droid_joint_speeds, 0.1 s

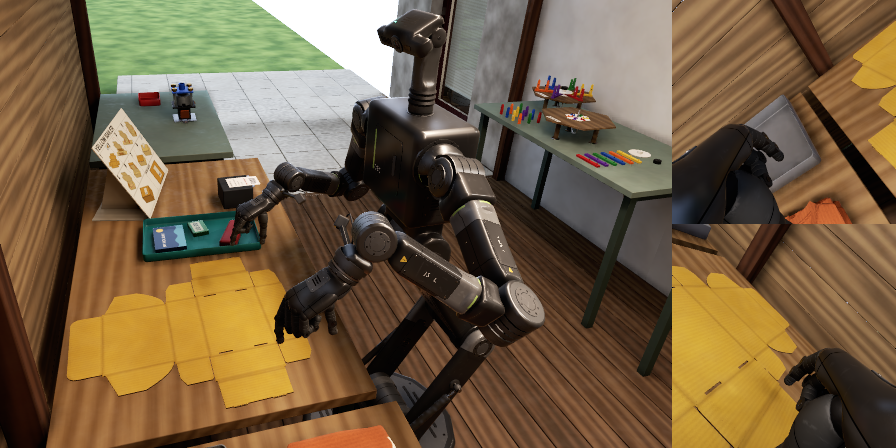R joints -8 30 -9 131 19 -63 13, 387 -205 912, 25 7 -97, 93 25 26, 58, tips 15 -5 125, 15 92 125, 6 44 74, -10 40 66, -21 39 60. L joints 13 65 11 116 63 -86 18, 415 424 1088, 2 0 -100, -100 3 -2, 58, tips 15 5 125, 15 -92 125, 6 -43 75, -10 -40 67, -22 -39 60. Torso joints 373. Base. Camera 656 1136 1728, -33 -81 -48, -94 35 5

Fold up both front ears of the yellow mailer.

[-0.19, -0.11, -0.11, -0.46, -0.16, 0.60, -0.12, 0.53, 0.001, 0.024, -0.020, 0.000, -0.045, -0.071, 0.000, 0.000, 0.000, 0.000, 0.000, 0.000, 0.000, 0.000, 0.000, -0.32, -0.31, -0.17, 0.41, -0.43, 0.26, 0.14, 0.53, 0.001, -0.024, -0.020, 0.000, 0.045, -0.071, 0.000, 0.000, 0.000, 0.000, 0.000, 0.000, 0.000, 0.000, 0.000, 0.000, 0.000, 0.000, 0.00]
